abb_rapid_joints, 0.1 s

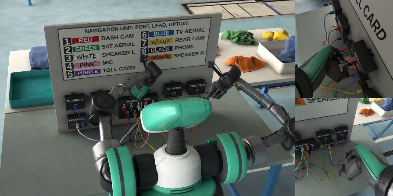R joints 138 86 -99 123 -89 82 -93, 462 -279 295, 11 53 -84, 79 -56 -25, 12, tips 17 28 106, 18 66 108, 6 43 75, -10 40 66, -21 39 59. L joints 120 4 -99 63 -95 94 -20, 635 -24 238, 44 -38 -81, 1 -91 42, 10, tips 18 -29 106, 18 -64 108, 6 -44 74, -10 -40 65, -21 -38 59. Torso joints 200. Base. Camera -833 367 1272, 79 -23 -57, -25 -97 3
T_ROB_R: MoveAbsJ [138.4,85.6,-98.9,123.0,-88.5,82.2,-92.6], vmax, fine, tool0;
T_ROB_R: g_MoveTo 11.6;
T_ROB_R: Set_thumb [17.3,28.1,106.4];
T_ROB_R: Set_index [17.6,66.0,107.9];
T_ROB_R: Set_middle [5.8,43.5,74.8];
T_ROB_R: Set_ring [-9.7,39.8,65.8];
T_ROB_R: Set_little [-21.4,39.4,59.5];
T_ROB_L: MoveAbsJ [119.9,4.2,-98.7,63.0,-94.6,93.7,-19.5], vmax, fine, tool0;
T_ROB_L: g_MoveTo 10.0;
T_ROB_L: Set_thumb [17.6,-29.1,106.3];
T_ROB_L: Set_index [17.8,-64.4,107.8];
T_ROB_L: Set_middle [6.4,-43.9,73.9];
T_ROB_L: Set_ring [-9.6,-40.0,65.2];
T_ROB_L: Set_little [-21.1,-38.4,58.5];
Set_torso [200.4];
Set_base [0.0,0.0,0.0];

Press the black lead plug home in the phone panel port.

T_ROB_R: MoveAbsJ [138.3,85.5,-98.9,123.0,-88.5,82.2,-92.5], vmax, fine, tool0;
T_ROB_R: g_MoveTo 12.2;
T_ROB_R: Set_thumb [17.4,27.3,106.5];
T_ROB_R: Set_middle [5.8,43.5,75.2];
T_ROB_R: Set_little [-21.2,39.3,58.8];
T_ROB_L: MoveAbsJ [119.8,4.1,-98.6,62.7,-94.4,93.9,-19.9], vmax, fine, tool0;
T_ROB_L: g_MoveTo 10.3;
T_ROB_L: Set_thumb [17.7,-28.9,106.4];
T_ROB_L: Set_index [17.8,-64.1,107.8];
T_ROB_L: Set_middle [6.3,-43.9,74.1];
T_ROB_L: Set_ring [-9.7,-40.3,65.3];
T_ROB_L: Set_little [-21.1,-39.3,59.5];
Set_base [0.0,-0.1,0.0];
